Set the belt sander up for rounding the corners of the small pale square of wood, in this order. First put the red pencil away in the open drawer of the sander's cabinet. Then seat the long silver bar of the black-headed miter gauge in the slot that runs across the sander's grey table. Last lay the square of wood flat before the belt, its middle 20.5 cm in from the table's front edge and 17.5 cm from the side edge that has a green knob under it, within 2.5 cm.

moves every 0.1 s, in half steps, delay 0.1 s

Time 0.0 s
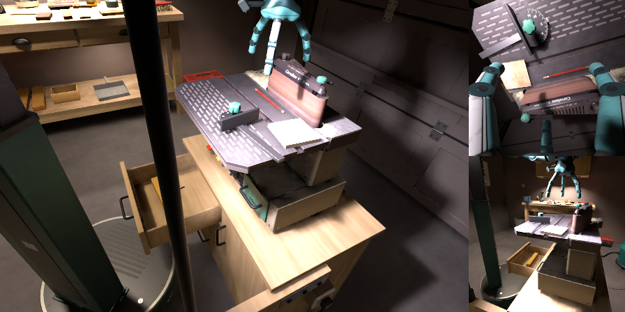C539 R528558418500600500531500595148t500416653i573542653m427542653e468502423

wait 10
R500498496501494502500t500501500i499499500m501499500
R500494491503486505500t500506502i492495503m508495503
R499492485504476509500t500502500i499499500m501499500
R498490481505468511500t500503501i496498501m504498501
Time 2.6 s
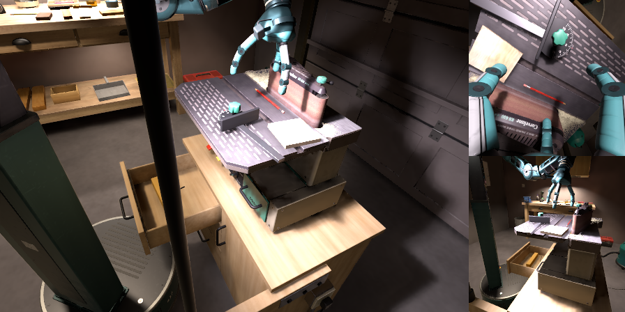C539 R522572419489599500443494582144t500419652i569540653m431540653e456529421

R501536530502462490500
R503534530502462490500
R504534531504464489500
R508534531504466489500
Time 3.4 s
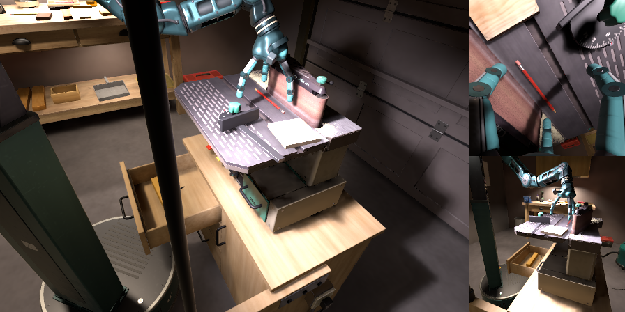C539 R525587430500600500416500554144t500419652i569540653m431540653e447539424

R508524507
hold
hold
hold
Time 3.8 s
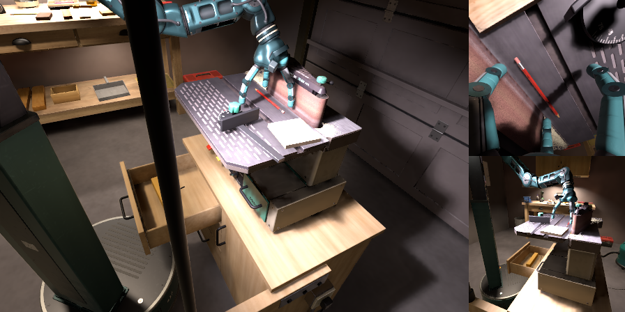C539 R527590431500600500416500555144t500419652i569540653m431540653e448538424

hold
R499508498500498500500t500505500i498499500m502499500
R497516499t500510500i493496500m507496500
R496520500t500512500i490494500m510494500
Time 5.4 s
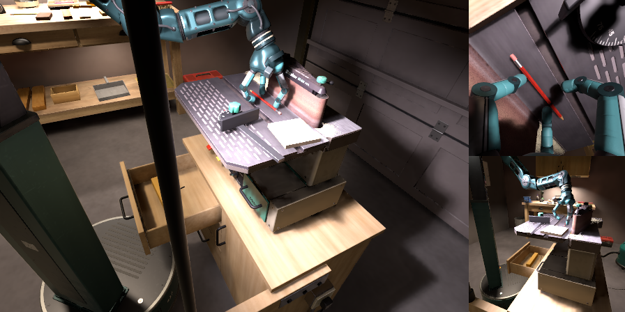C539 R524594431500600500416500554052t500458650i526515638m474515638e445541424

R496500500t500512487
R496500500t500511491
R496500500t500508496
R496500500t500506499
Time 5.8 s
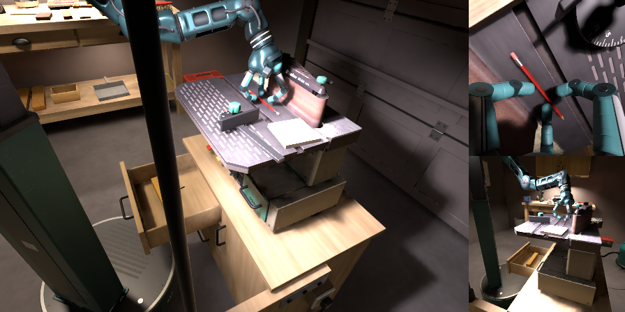C539 R523594431500600500416500554034t500472637i521512636m479512636e444542423

R496500500t500498502i499499500m501499500
Rt500498501i492495496m508495496
Rt500503499i499500500m501500500
R500498500i502501501m498501501
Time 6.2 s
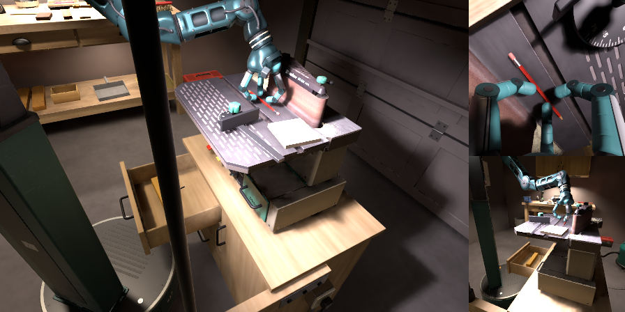C539 R522594431500600500416500554027t500473638i516510635m483510635e444542423

R503498501502500499500
R504498503
R504498503502500499500
R504500505502500499500
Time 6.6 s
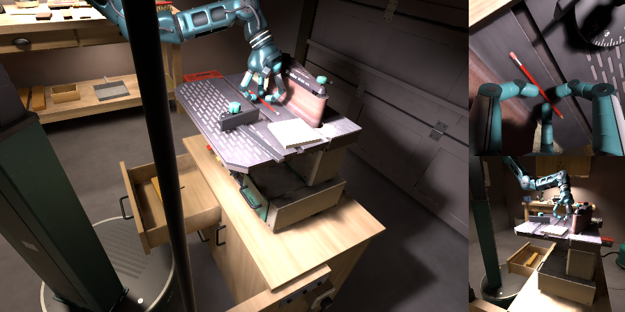C539 R523594431501600501416500554030t500476636i520512636m480512636e444542423

R506500504
R506502504504500498500
R507502506
R504504505504500498500
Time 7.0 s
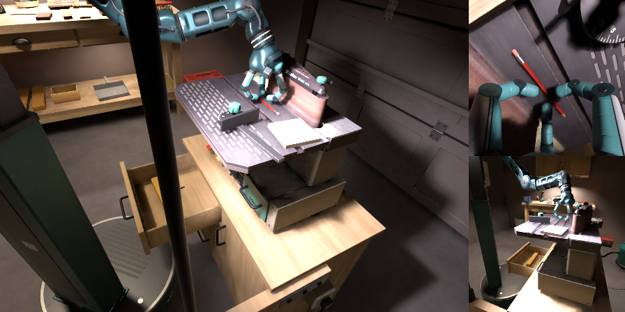C539 R524594432501600503416500554030t500476636i520512636m480512636e445542423

R505502506
R504502505501500497500
R507502506501500497500
R506504504504500498500
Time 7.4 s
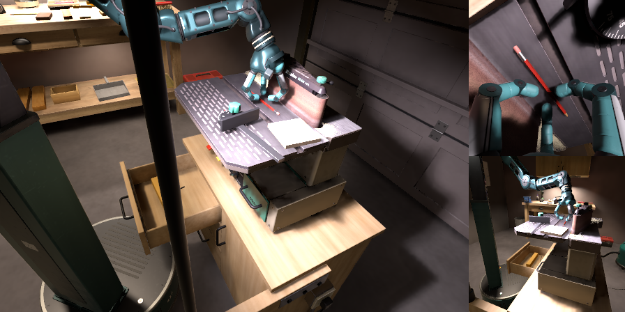C539 R525595433503600504416500554030t500476636i520512636m480512636e445541424

hold
hold
hold
R500506500499498498500t500502500i498499500m502499500
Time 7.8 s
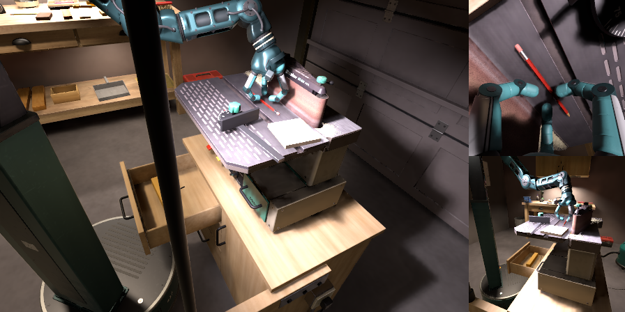C539 R526595433503600505416500554030t500476636i520512636m480512636e445541423

R500514500498496496500t500502499i497498499m503498499
R500518500497494495500t500502500i498499500m502499500
R500516500497496495500t500502500i498499499m502499499
Rt500500501i501500500m500500501
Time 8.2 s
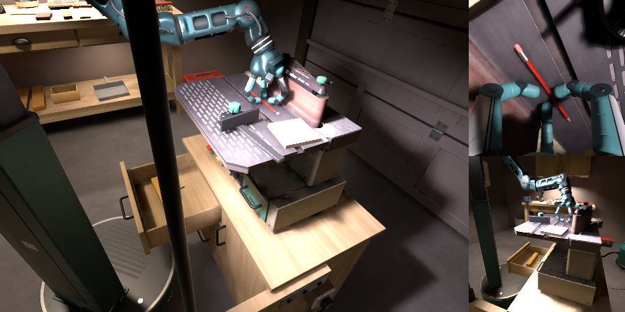C539 R526598433506600504414503551025t500479636i518510636m482510636e444543423

R500504500m499500500
hold
Ri501501501
Rt500503500i499499501m502499500
Rt500505500i497498501m504498500
Rt500505500
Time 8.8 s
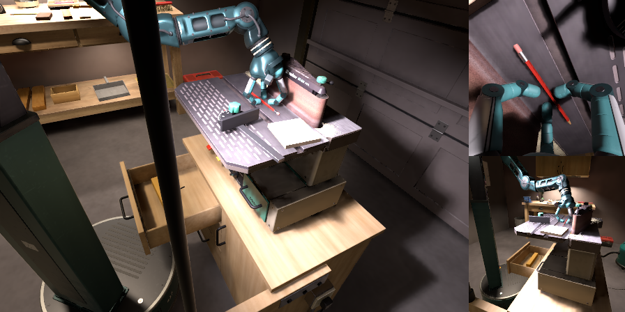C539 R526598433506600504414503551022t500481637i517510636m483510636e444543423

Rt500505500i496498501m504498500
Rt500504499i496498500m504498500
Rt500504499i496498500m504498500
Rt500504500i496498500m504498500
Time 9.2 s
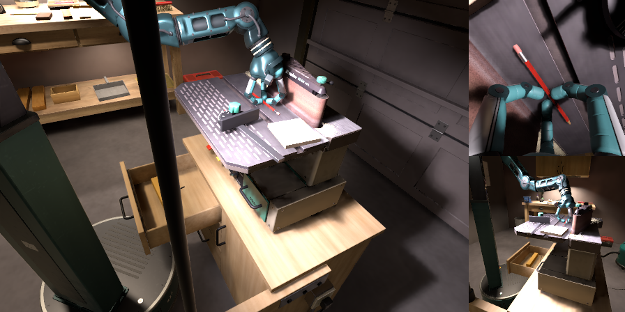C539 R526599433506600504414503551011t500487636i512507636m488507636e444543423

Rt500504500i496498500m504498500
Rt500504500i501500500m504498500
Rt500505500m505497500
Rt500505500
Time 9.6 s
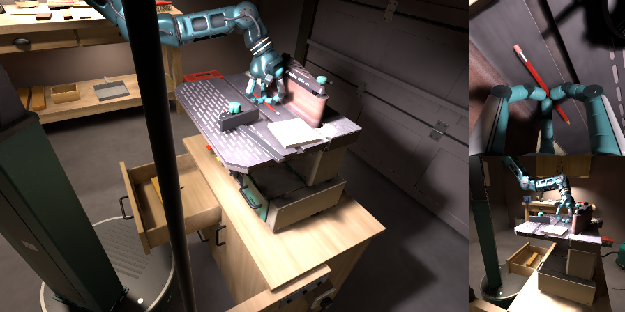C539 R526598433506600504414503551005t500491637i512507637m492505637e444543423

Rt500503500
Rt500501498i496498498m503498497
Rt500502497i494497497m504498496
hold
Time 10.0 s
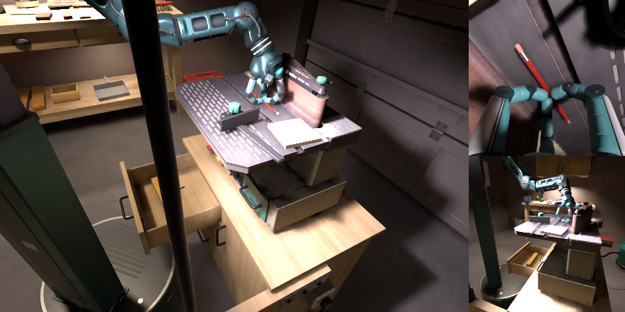C539 R526598433506600504414503551004t500492636i512507636m492504637e444543423

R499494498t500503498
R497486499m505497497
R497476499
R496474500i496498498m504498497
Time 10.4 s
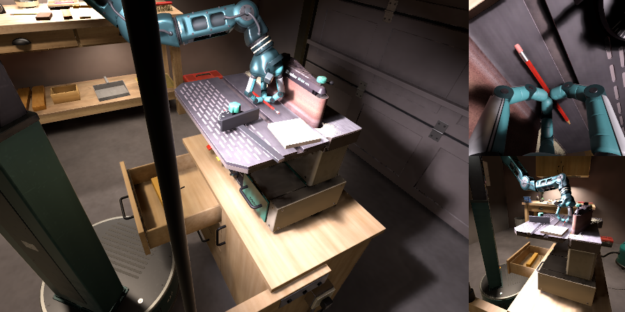C539 R526596433506600504414503551004t500492637i512507636m493504637e443543423

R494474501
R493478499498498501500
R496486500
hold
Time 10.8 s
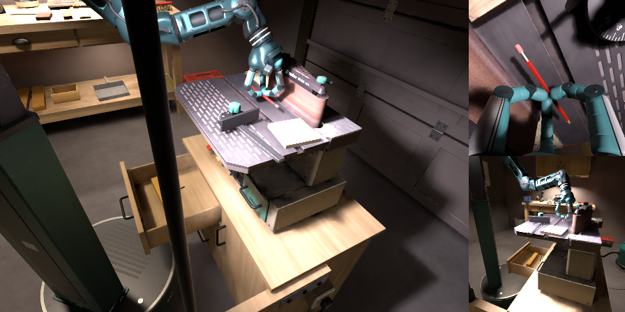C539 R525592433506600503414504551004t500492637i512507636m493504637e443543423

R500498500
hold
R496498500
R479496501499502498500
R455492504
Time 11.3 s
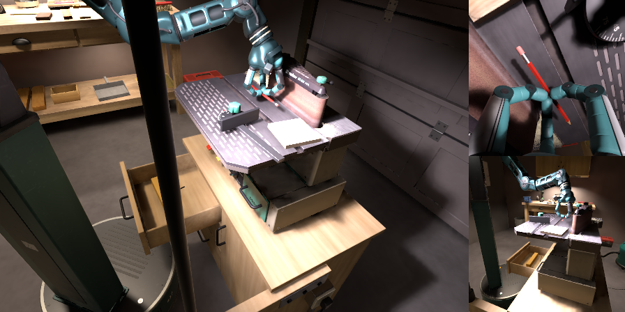C539 R524591433506600503414504551004t500492637i512507636m492504637e441545423

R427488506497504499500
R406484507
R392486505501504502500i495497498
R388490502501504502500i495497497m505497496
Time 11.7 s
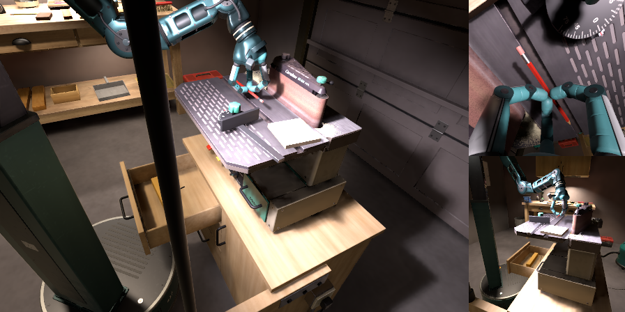C539 R509589434507600502415505553004t500492637i512507636m492504637e428554422

R388496498501504502500i494497497
R387502496502504504500
R387506491502504504500
R388510487501504502500
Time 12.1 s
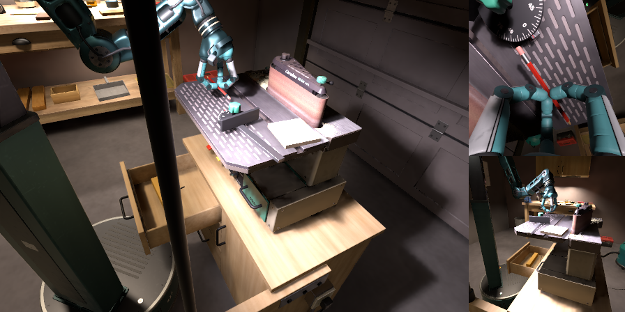C539 R486588433507600503417504555004t500492637i512507636m493504637e410562418

R390514483500504500500
R392518483498506501500
R393530484496506502500
R399542488496508502500
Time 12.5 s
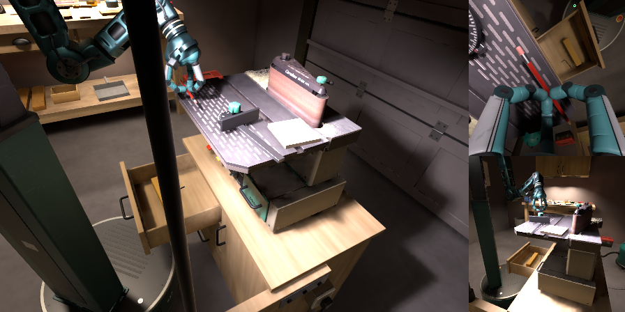C539 R461592429508600502419505559004t500492637i512507636m493504637e391566411

R412562493496508502500i495497498m504497497
R428578499496508500500i496498498m504498497
R447596501496508500500
R464604504496506497500
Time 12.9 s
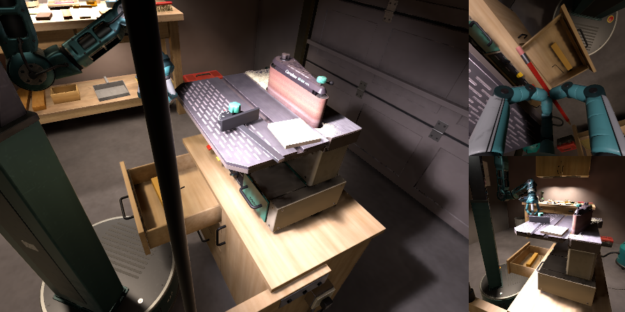C539 R447604428508600499422507562004t500492637i512507637m492504637e377565400

R482610504497504495500
R495610503500502491500i495497497
R509608500504500489500m505497497
R522606500507496488500m505497496
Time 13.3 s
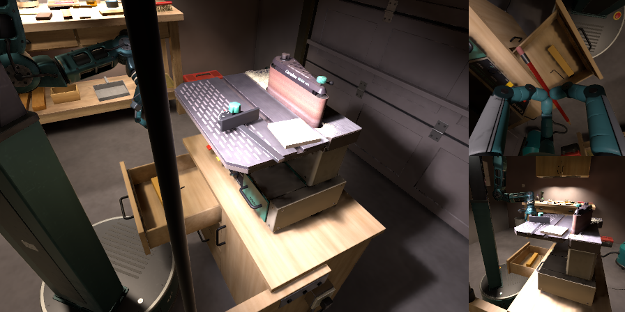C539 R444627428512599497424511564004t500492637i512507637m492504637e375564397

R537598503511490486500
R543588502515486484500t500504497
R540566501514488487500
R531544501511490490500
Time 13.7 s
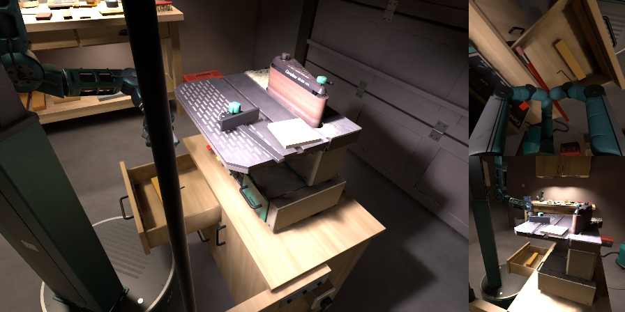C539 R452648429522597507421513559004t500492637i512507637m493504637e377565401

R519520502506494495500
R507506501
Rt500503498i496498498m504498497
hold
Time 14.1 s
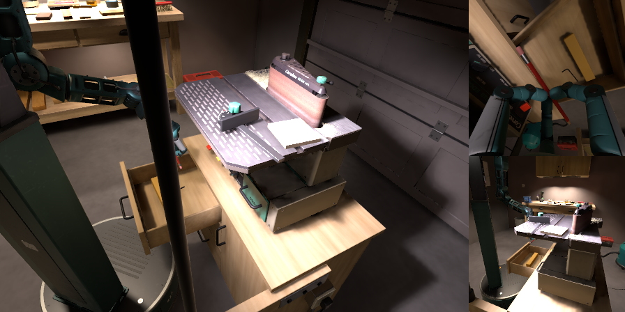C539 R454650429524597511419513558004t500492637i512507637m493504637e378565402

hold
R500506500
R500516500e499516498
R500528500e497530499
R500538500e496542497
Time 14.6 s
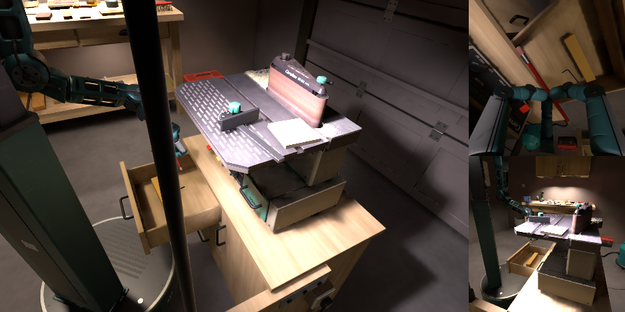C539 R454655429524597511419513558004t500492637i512507637m493504637e378568402

R500546500e500544500
R500556500e504546503
R500552500e503544501
R500546500e500544500
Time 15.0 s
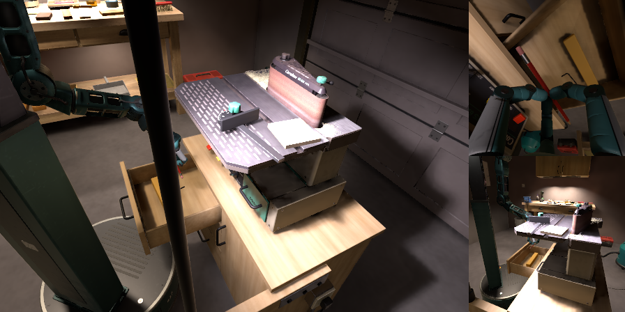C539 R454664429524597511419513558004t500492637i512507637m493504637e378577403

R500546500e500544500
R500544500e500544500
R500544500e500544500
R500544500e499544498
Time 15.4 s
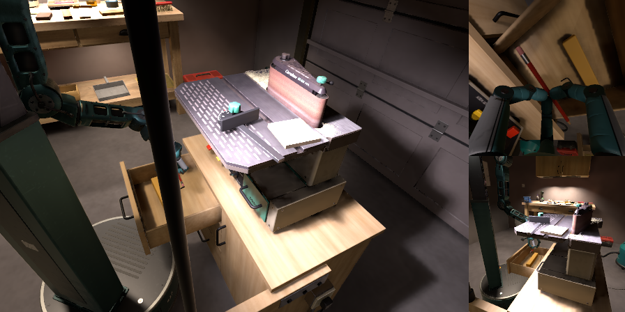C539 R454673429524597511419513558004t500492637i512507637m493504637e378586403

R500542500e497544499
R500542500e497544499
R500542500e497544499
R500544500e499544498
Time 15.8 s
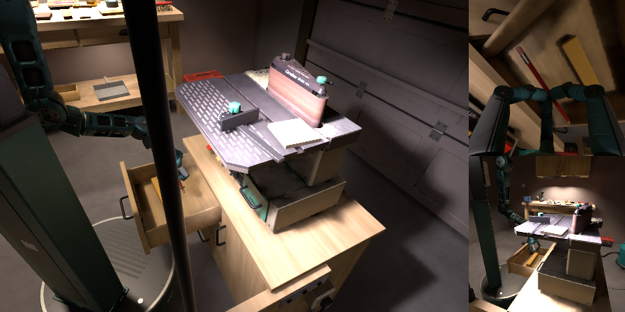C539 R454683429524597511419513558004t500492637i512507637m493504637e378595403

R500546500e500544500
R500546500e500544500
R500544500e500544500
R500542500e497544499
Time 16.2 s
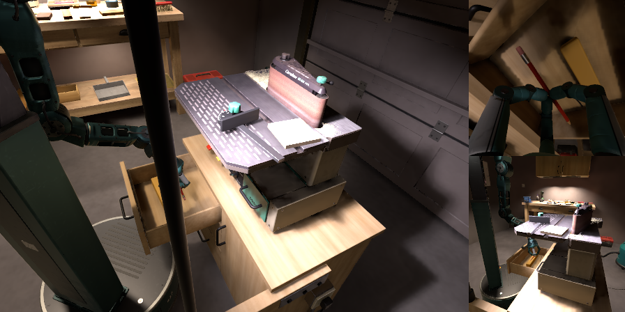C539 R454692429524597511419513558004t500492637i512507637m493504637e378604403

R500542500e497544499
R500538500e496544497
R500530500e494540496
R500518500e495526498
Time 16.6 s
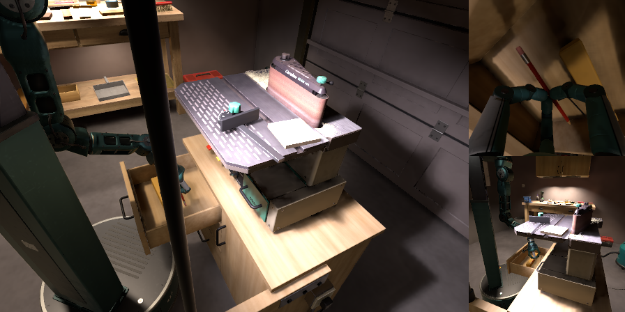C539 R454699429524597511419513558004t500492637i512507637m493504637e378613403

hold
hold
hold
hold
R505514511500502500500
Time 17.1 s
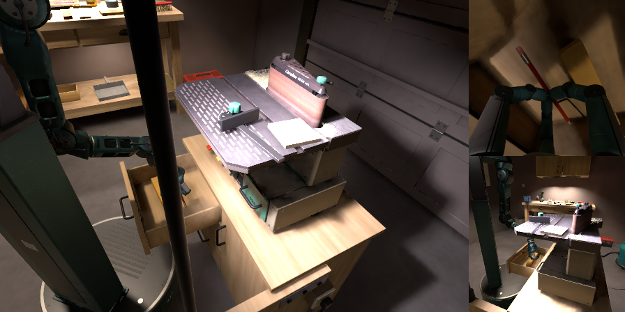C539 R454700429524597511419513558004t500492637i512507637m493504637e377615402

R513528523500504500500
R522544536500506500500
R527554543500506500500
R527556543500506500500
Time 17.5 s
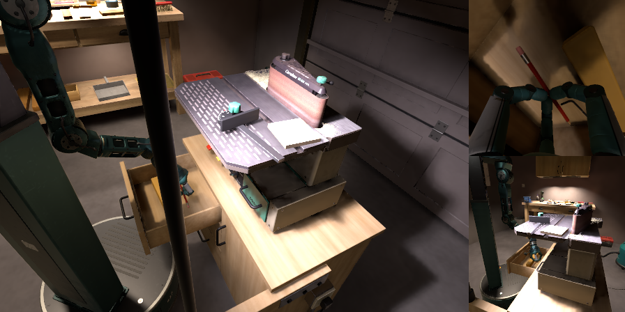C539 R458708436524597510421513560004t500492637i512507637m493504637e388615409

R522552538500506500500i495497497
R515542526m505497496
R510530515
R503516505m504497496
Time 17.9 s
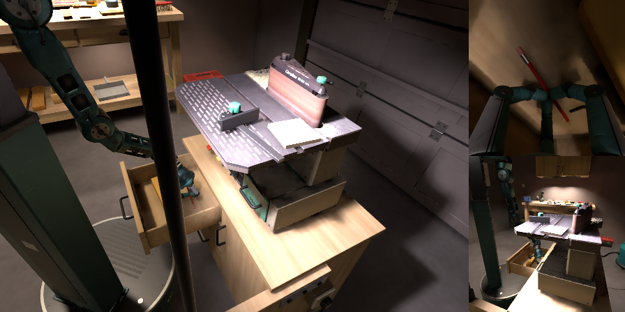C539 R462717442524597509423513563004t500492637i512507637m493504637e400614419

R501506502i496498498m504498497
hold
Ri495497497
Rm504497496
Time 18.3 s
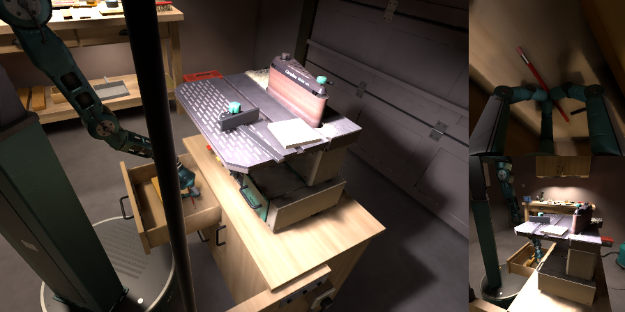C539 R462717442524597509423513562004t500492637i512507636m493504637e402613421

Rt500500498i497498498m502499497
R497502499t500495499i500500499m496502498
Rt500491500i503502500m493504499
Rt500491501m493504501
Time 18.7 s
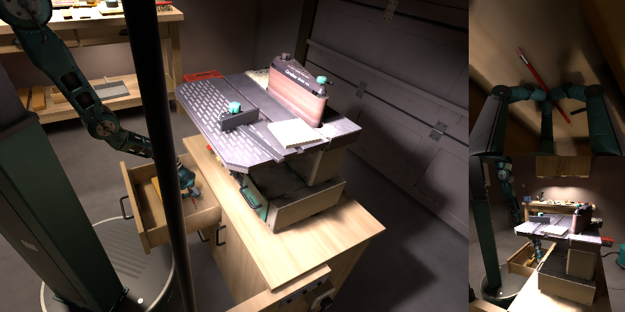C539 R462717442524597509423513562012t500485636i512507635m488507636e402613421

Rt500495500i504502501m495503501
Ri504502502
Ri504502502
R499498498i504502502
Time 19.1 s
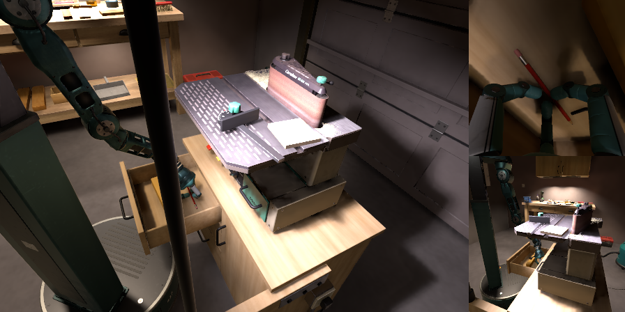C539 R462717442524597509423513562018t500482636i514508636m485509637e402613421

R496484497
R496466495i503502502
R488444494i500500501
R481430489i498499499
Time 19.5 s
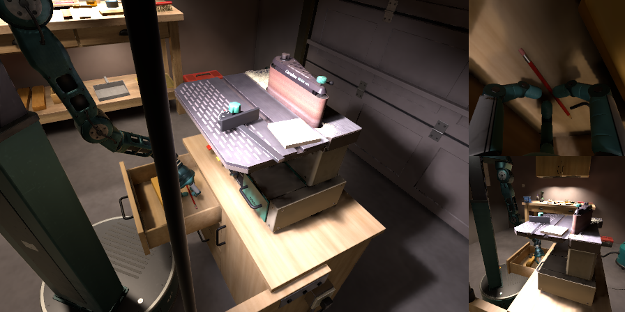C539 R460709441524597509423513562021t500482636i517510638m484509637e394615415

R482422482
R492418475
R504418471
R510424471
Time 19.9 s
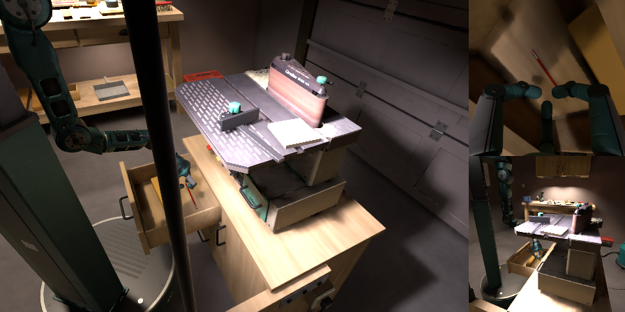C539 R459694437524597509423513562019t500482636i515509636m484509637e383615405

R512440474
R509460482
R505480491
hold
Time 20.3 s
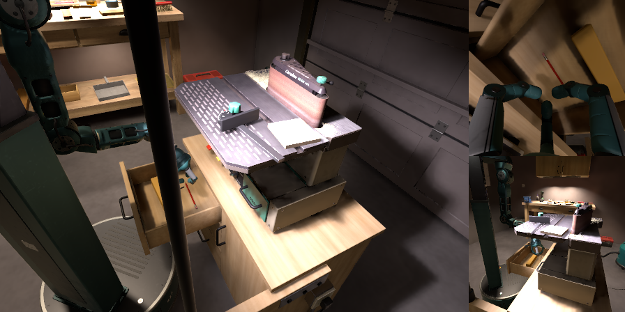C539 R461685433524597509423513562019t500482636i515509636m484509637e380615404

hold
R500500500
R500498500
R500490500e500490500
R500476500e500474500
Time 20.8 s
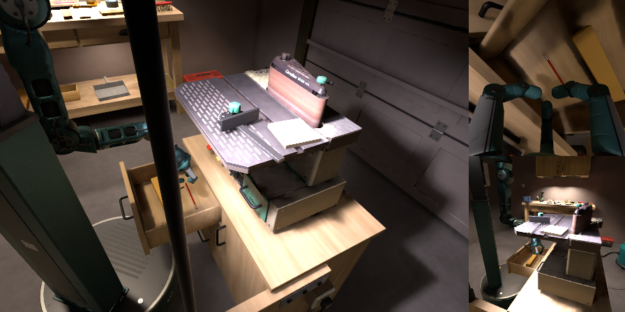C539 R461684433524597509423513562019t500482636i515509636m484509637e379614403

R500460500e500460500
R500448500e499456498
R500446500e497456499
R500452500e500456500
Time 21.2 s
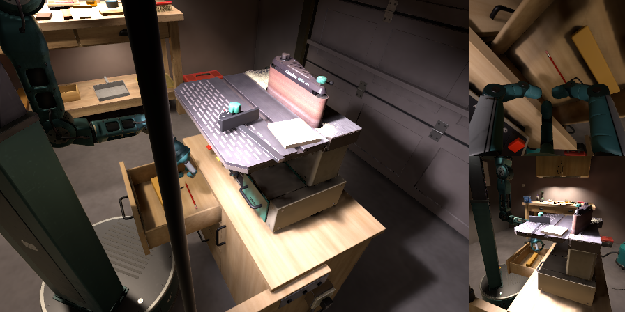C539 R461675433524597509423513563019t500482636i515509636m484509637e379606403

R500456500e500456500
R500458500e500456500
R500464500e501456502
R500478500e503464501
